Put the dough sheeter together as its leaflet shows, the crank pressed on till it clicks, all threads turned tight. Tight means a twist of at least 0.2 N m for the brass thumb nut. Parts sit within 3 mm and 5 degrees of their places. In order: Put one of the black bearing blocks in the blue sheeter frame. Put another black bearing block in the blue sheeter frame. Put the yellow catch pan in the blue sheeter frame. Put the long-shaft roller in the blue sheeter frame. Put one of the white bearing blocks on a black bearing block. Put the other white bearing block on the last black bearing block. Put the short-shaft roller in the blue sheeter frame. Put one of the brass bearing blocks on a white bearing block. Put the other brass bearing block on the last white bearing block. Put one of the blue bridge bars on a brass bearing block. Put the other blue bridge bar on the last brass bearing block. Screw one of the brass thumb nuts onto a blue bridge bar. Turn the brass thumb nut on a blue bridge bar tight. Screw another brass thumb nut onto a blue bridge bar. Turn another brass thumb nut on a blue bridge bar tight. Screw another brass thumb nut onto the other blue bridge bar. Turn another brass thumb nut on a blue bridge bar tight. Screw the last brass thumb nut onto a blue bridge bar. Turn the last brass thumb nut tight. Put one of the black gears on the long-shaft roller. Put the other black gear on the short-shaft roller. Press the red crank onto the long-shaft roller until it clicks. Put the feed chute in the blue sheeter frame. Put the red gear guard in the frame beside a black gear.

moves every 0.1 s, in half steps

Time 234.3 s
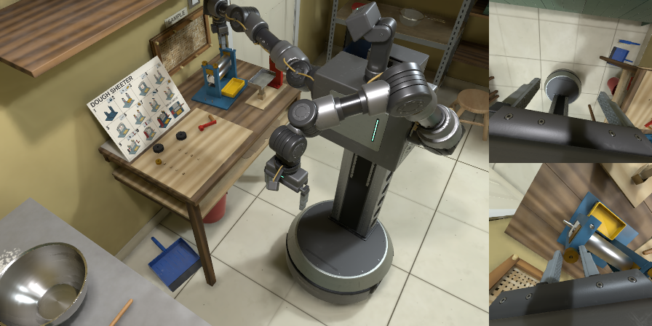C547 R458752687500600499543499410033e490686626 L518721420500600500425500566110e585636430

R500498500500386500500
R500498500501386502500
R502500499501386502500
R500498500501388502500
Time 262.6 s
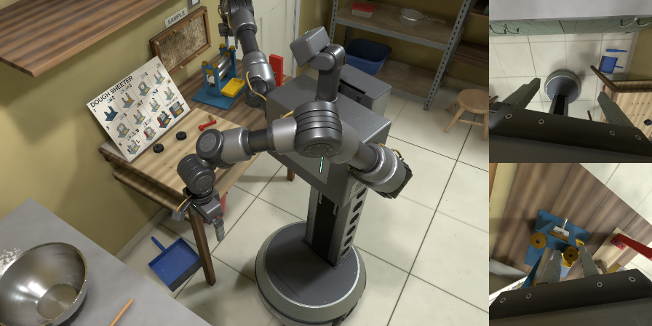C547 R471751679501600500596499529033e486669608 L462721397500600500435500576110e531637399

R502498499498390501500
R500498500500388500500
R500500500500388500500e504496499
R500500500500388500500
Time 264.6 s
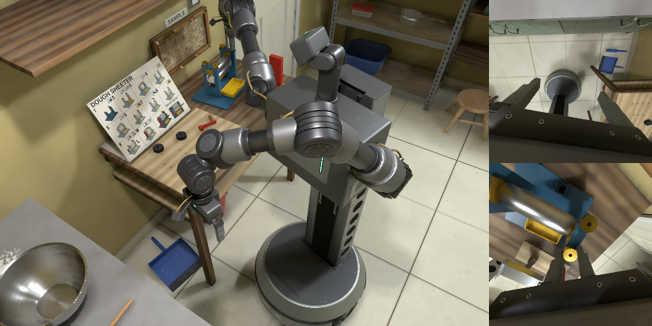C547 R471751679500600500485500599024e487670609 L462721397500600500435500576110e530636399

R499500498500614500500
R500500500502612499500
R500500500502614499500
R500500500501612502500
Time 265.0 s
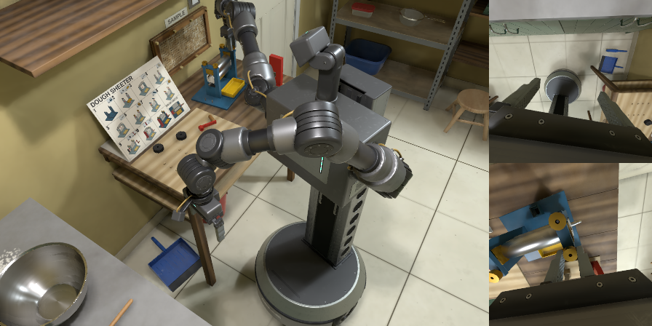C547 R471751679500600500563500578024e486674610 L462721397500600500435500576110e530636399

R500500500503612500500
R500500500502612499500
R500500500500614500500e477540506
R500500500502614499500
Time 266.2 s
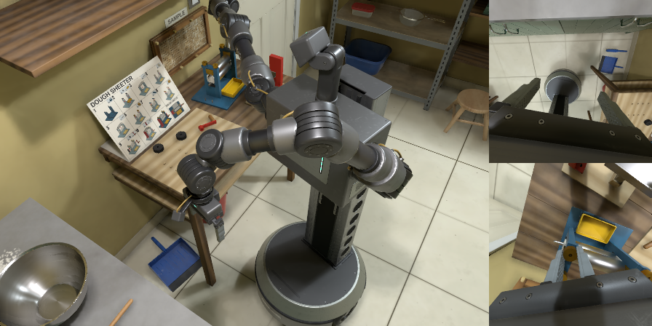C547 R471751679500600500499500400024e480686612 L462721397500600500435500576110e530637399

R502502499502612499500e501502502
R500502497502612499500e497504500
R500502497500614500500e498506501
R500502497500604500500e500500500
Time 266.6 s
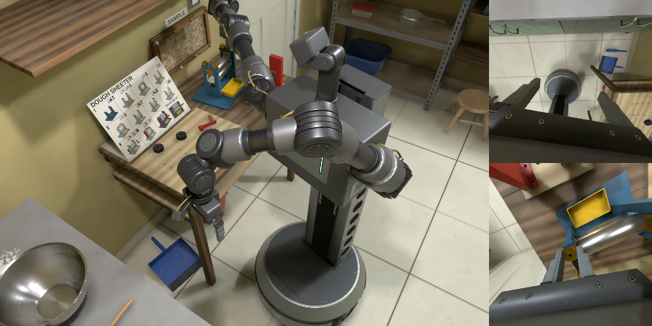C547 R471751680500600500426500433024e480687612 L462721397500600500435500576110e531637399

R500500497500566500500
R500500497500526500500
hold
hold
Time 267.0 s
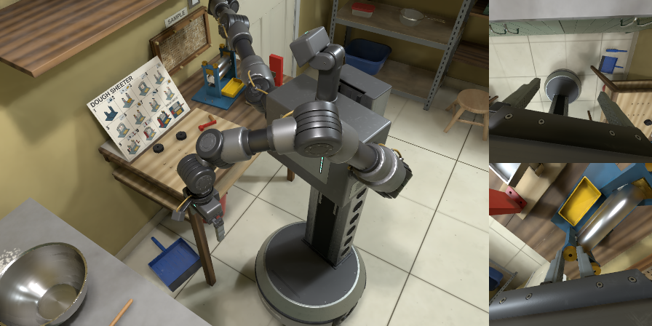C547 R471751680500600500409500458024e480687612 L462721397500600500435500576110e531637399

R502498499500500500500
hold
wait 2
R500500497500454500510
R500500497500410500509
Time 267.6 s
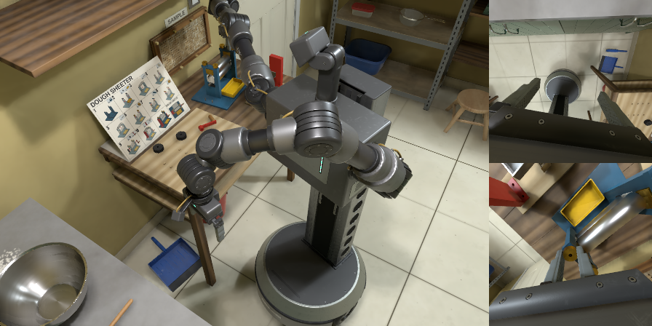C547 R471751679500600500420500440030e480686612 L462721397500600500435500576110e531637399

R500502497500390500500
R500498500500388500500
R500498500500390500500
R501498502500390500500
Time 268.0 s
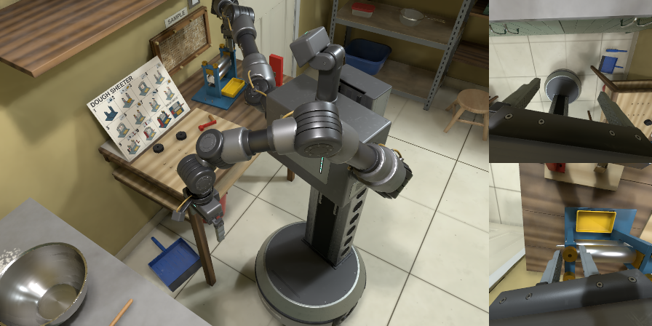C547 R471751679500600500489500401033e485678611 L462721397500600500435500576110e531637399

R500500500500392500500
R500498500500392500500
R500500500500392500500
R501500502500390500500
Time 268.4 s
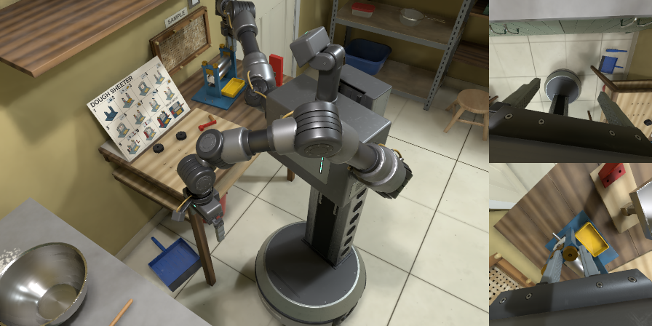C547 R471751679501600500563499423033e487673609 L462721397500600500435500576110e531637399

R501498502500390500500
R500498500498392501500
R500500500498392501500
R500500500500390500500
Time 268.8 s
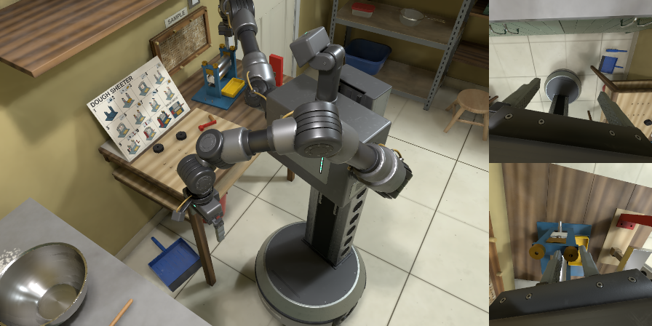C547 R471751679501600500600499491033e487670608 L462721397500600500435500576110e531637399

R500500500500390500500
R502498499500390500500
R502498499498390501500
R500500500498392501500
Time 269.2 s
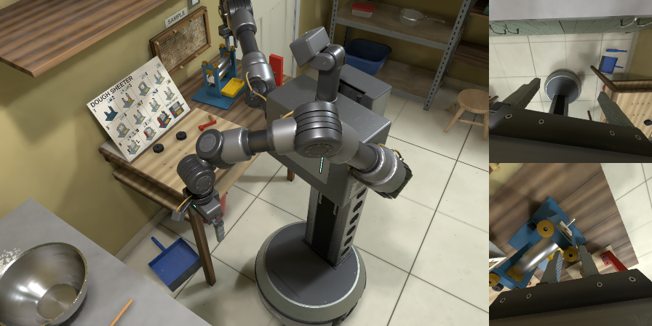C547 R471751679501600500575500566033e486669608 L462721397500600500435500576110e531637399

R500500500500390500500e503498500
R500500500500390500500
R500498497500388500500
R502498499500388500500
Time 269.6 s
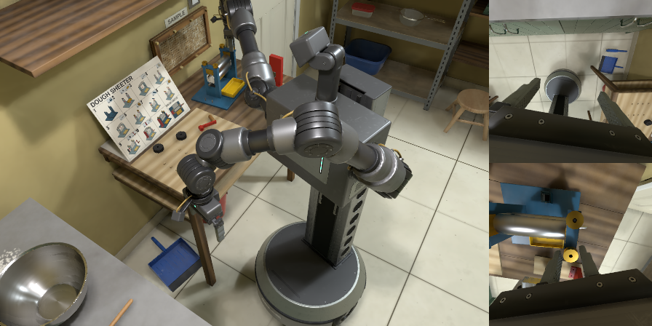C547 R471751679500600500505500600033e486669608 L462721397500600500435500576110e531637399

R502500499500392500500e501500502
R500500500500404500483
R500500500500480500500
R501498502500562500500
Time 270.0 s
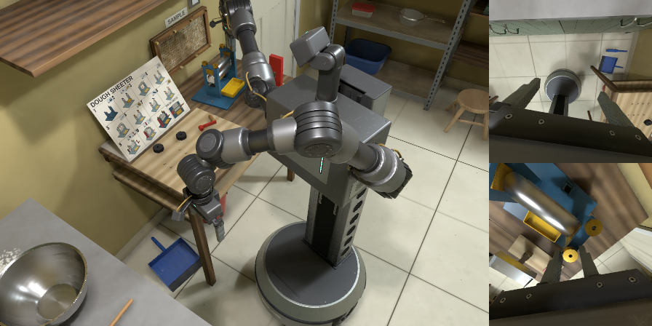C547 R471751679500600500468500595026e486669608 L462721397500600500435500576110e531637399

R500500500500606500500
R500500500500614500500e509508505
R500500500500612500500
R500500500501614502500
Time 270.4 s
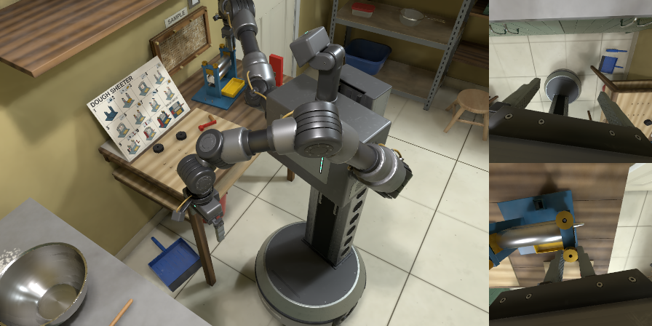C547 R471751679501600500547500588025e487671609 L462721397500600500435500576110e531637399

R502500499501612502500
R500500497501612502500
R500500497500614500500
R500500497500612500500
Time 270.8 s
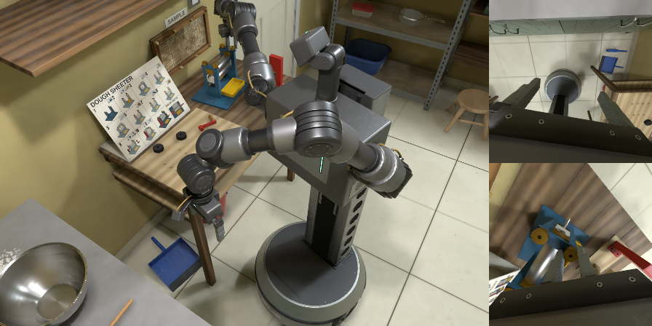C547 R471751680500600500597500525025e487674610 L462721397500600500435500576110e530637399

R500500497500612500500e481538508
R500500497500614500500
R500500497500612500500
R500500497500612500500
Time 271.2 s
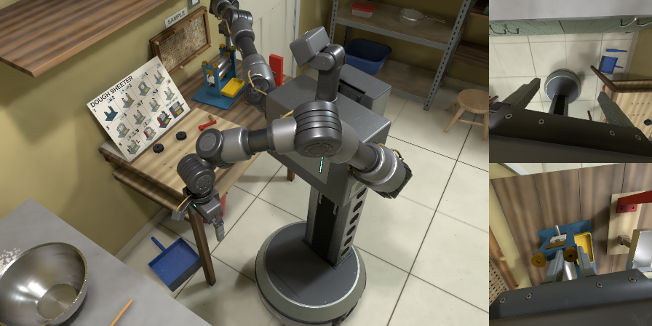C547 R471751680500600500584500446025e483682611 L462721397500600500435500576110e531637399

R500500497500614500500
R499500498501612502500e488520502
R499500498502610499500e498502501
R499500498500612500500e503496500
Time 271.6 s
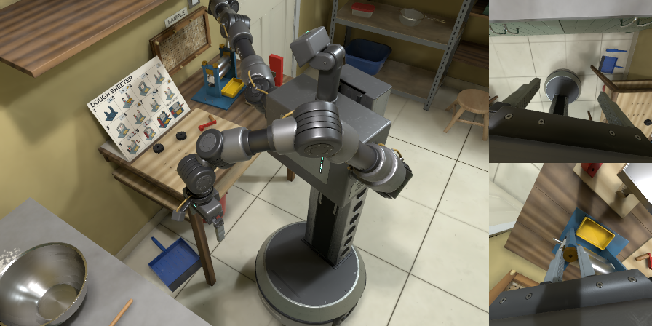C547 R471751679501600500517500402025e480686612 L462721397500600500435500576110e530637399

R499500498500612500500e500500500
R499500498501612502500e500502500
R499500498501612502500e497506500
R499500498500614500500e497504500
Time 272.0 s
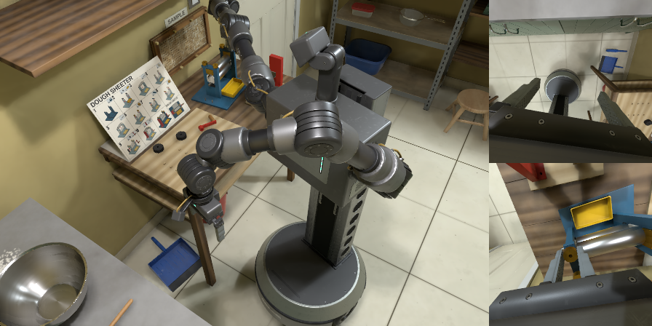C547 R471751679500600500439500420025e480687612 L462721397500600500435500576110e531637399

R499500498500612500500e499498498
R499500498500612500500e500498500
R499500498500612500500e500498500
R499500498500610500500e497504500
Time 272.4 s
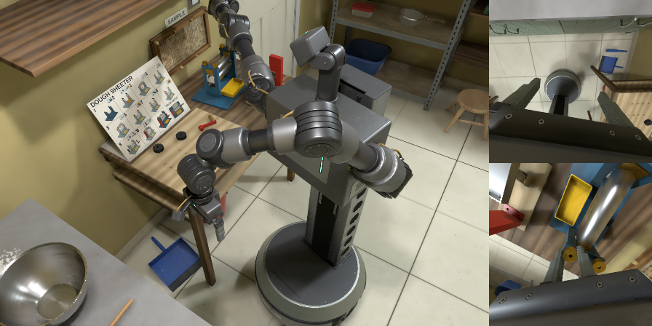C547 R471751679500600500401500490025e480687612 L462721397500600500435500576110e530636399

R500500500500612500500
R500500500500598500510
R499500498502522499508
R500500500500438500500
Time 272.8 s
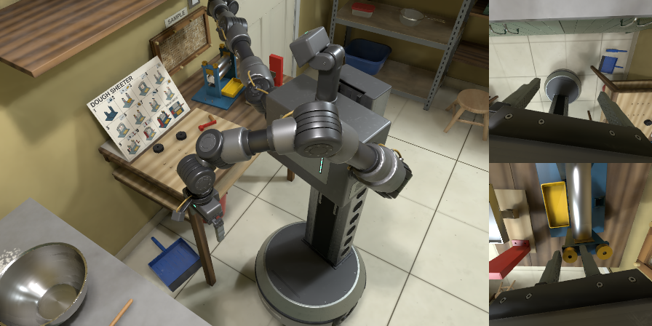C547 R471752679500600500404500528034e478689612 L462721397500600500435500576110e531637399

R503498500500396500500
R503498500500386500500
R502498499500388500500
R500498500500388500500
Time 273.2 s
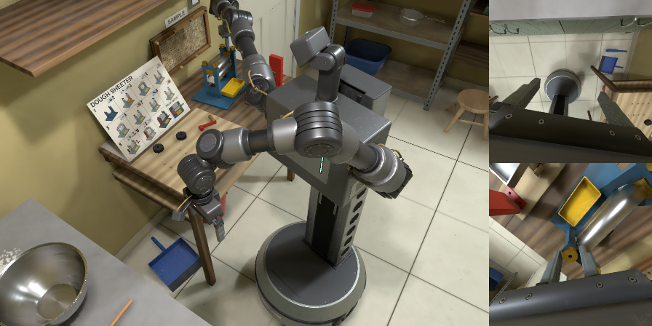C547 R471751679500600500414500449033e483682611 L462721397500600500435500576110e531637399

R500498500500388500500
R500500500500388500500
R500500500500388500500
R501498502500388500500
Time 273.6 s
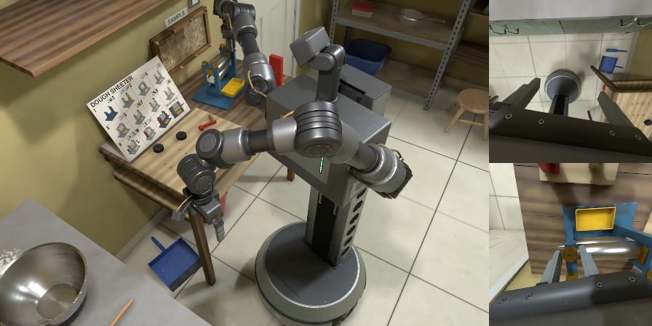C547 R471752679501600500479500402033e486675610 L462721397500600500435500576110e531637399

R500498500500388500500
R500498500500388500500
R502500499500388500500
R502500499498388501500
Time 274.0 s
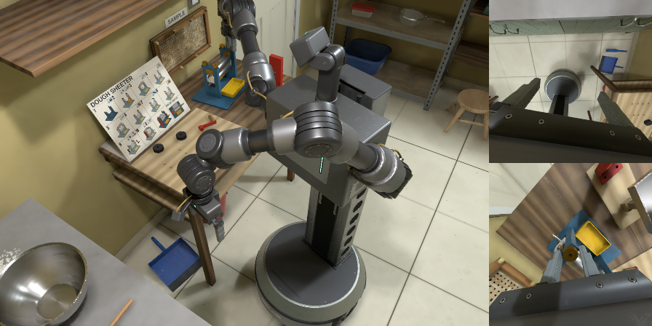C547 R471752679501600500557500418033e487671609 L462721397500600500435500576110e531637399

R500500500498388501500
R500500500500386500500
R500500500500388500500
R500498500500388500500
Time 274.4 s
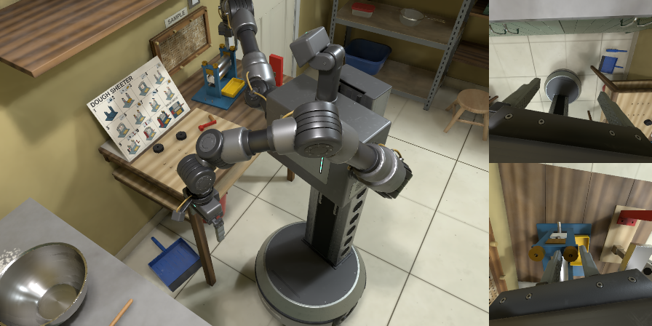C547 R471752679501600500599499486033e486669608 L462721397500600500435500576110e531637399

R500498500500388500500
R500500500500388500500
R501500502500390500500e506500501
R500498500498388501500
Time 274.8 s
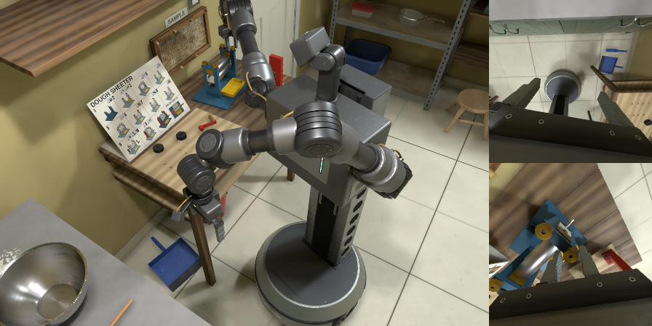C547 R471752680500600500579500561033e486670608 L462721397500600500435500576110e531637399

R500498497498382501500
R502498499500382500500
R502500499500388500500e500498500
R500500500500390500500
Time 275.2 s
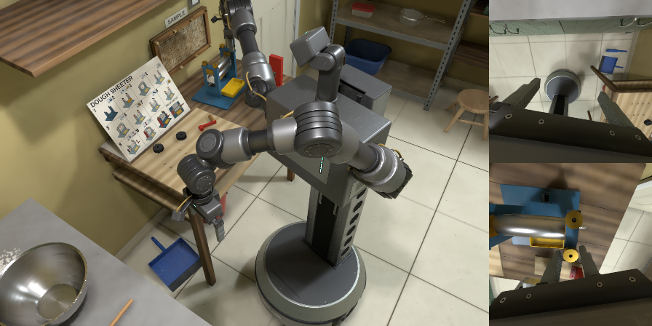C547 R471751679500600500506500600033e486669608 L462721397500600500435500576110e531637399

R500500500500388500500e503500500
R500500500499394498500
R502498499499434498500
R502498499500476500500
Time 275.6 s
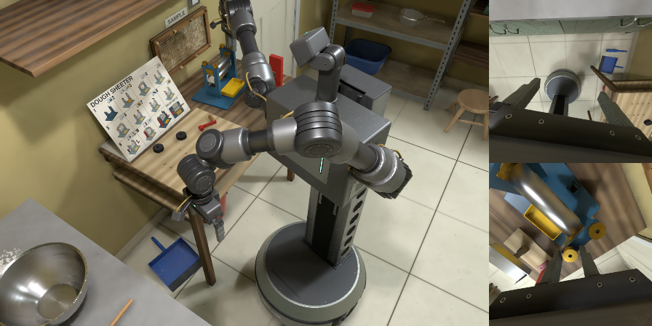C547 R471751679501600500449500586033e486670608 L462721397500600500435500576110e531637399

hold
hold
hold
R501500502500544500483
R500500500500586500500
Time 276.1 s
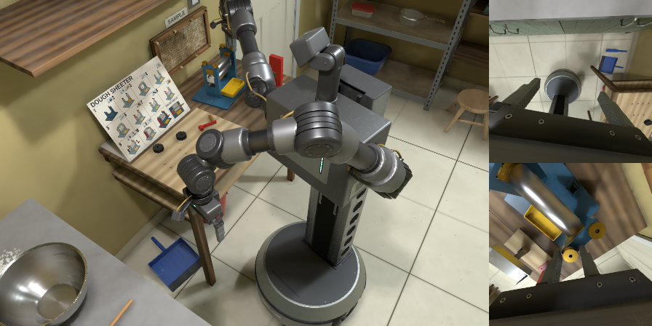C547 R471751679500600500458500591032e486670608 L462721397500600500435500576110e531637399

R500500500500606500500
R500498500500606500500
R500498500502608499500
R500498500502608499500
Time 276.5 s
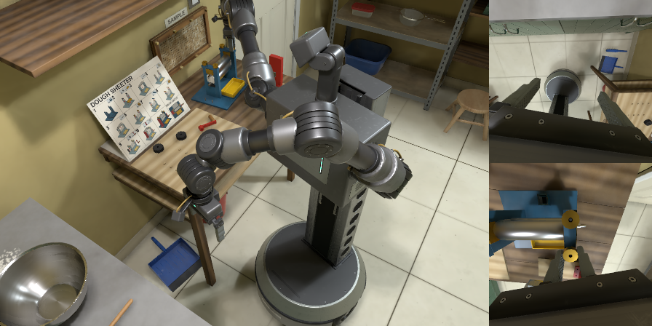C547 R471752679501600500534500594026e487670608 L462721397500600500435500576110e531637399

R500498500501606502500
R500498500501604502500e501518507
R500498500503606500500
R499498498502604499500
